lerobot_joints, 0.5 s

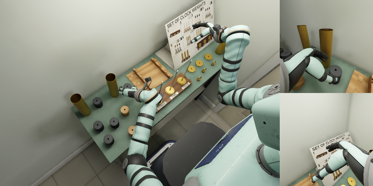R joints 23 15 28 136 58 -122 105, 469 -351 322, 63 44 -64, 57 -82 0, 81, tips 12 -10 103, 20 89 104, 6 90 106. L joints 36 3 -46 84 3 -98 161, 543 -4 93, 60 -37 -71, -52 -86 1, 58, tips 13 -4 105, 20 -75 106, 5 -75 106. Torso joints 281. Base. Camera 186 235 866, 34 -31 -89, -65 -76 2
{"right_j1.pos": 23.0, "right_j2.pos": 15.3, "right_j3.pos": 27.5, "right_j4.pos": 135.9, "right_j5.pos": 57.8, "right_j6.pos": -122.1, "right_j7.pos": 105.2, "right_grip.pos": 100, "right_thumb_x.pos": 12.5, "right_thumb_y.pos": -10.3, "right_thumb_z.pos": 103.3, "right_index_x.pos": 20.4, "right_index_y.pos": 89.2, "right_index_z.pos": 104.1, "right_middle_x.pos": 5.6, "right_middle_y.pos": 89.8, "right_middle_z.pos": 105.6, "left_j1.pos": 35.7, "left_j2.pos": 3.4, "left_j3.pos": -46.1, "left_j4.pos": 83.9, "left_j5.pos": 2.6, "left_j6.pos": -98.3, "left_j7.pos": 160.5, "left_grip.pos": 73, "left_thumb_x.pos": 12.8, "left_thumb_y.pos": -3.9, "left_thumb_z.pos": 104.7, "left_index_x.pos": 20.3, "left_index_y.pos": -74.9, "left_index_z.pos": 105.6, "left_middle_x.pos": 5.2, "left_middle_y.pos": -75.0, "left_middle_z.pos": 105.8, "t1.pos": 281.1, "forward.pos": 0.0, "left.pos": 0.0, "turn_left.pos": 0.0}

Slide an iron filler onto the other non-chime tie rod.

{"right_j1.pos": 23.1, "right_j2.pos": 15.3, "right_j3.pos": 27.6, "right_j4.pos": 135.8, "right_j5.pos": 58.0, "right_j6.pos": -122.2, "right_j7.pos": 105.3, "right_grip.pos": 100, "right_thumb_x.pos": 13.3, "right_thumb_y.pos": -10.8, "right_thumb_z.pos": 103.8, "right_index_x.pos": 20.5, "right_index_y.pos": 89.2, "right_index_z.pos": 104.0, "right_middle_x.pos": 5.8, "right_middle_y.pos": 89.6, "right_middle_z.pos": 105.7, "left_j1.pos": 37.4, "left_j2.pos": 2.1, "left_j3.pos": -47.0, "left_j4.pos": 77.7, "left_j5.pos": 0.5, "left_j6.pos": -95.3, "left_j7.pos": 163.1, "left_grip.pos": 72, "left_thumb_x.pos": 12.8, "left_thumb_y.pos": -3.7, "left_thumb_z.pos": 104.7, "left_index_x.pos": 20.3, "left_index_y.pos": -74.8, "left_index_z.pos": 105.6, "left_middle_x.pos": 5.2, "left_middle_y.pos": -75.0, "left_middle_z.pos": 105.8, "t1.pos": 280.4, "forward.pos": 0.0, "left.pos": 0.1, "turn_left.pos": 0.0}
